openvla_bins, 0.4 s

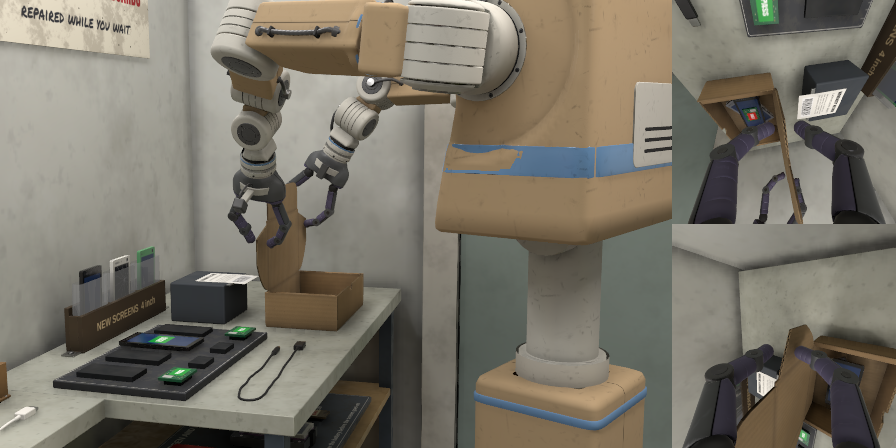R -73 -17 1694, -48 81 34, 83 55 -13, 24, tips 0 -20 146, 0 20 146. L -133 26 1463, -3 79 61, -95 -21 23, 22, tips 0 20 145, 0 -19 146. Base. Camera 398, 0 -99 -14

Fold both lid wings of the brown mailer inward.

128 133 129 128 129 128 49 128 128 128 128 128 128 128 128 128 128 128 128 48 128 128 129 128 128 129 128 128 128
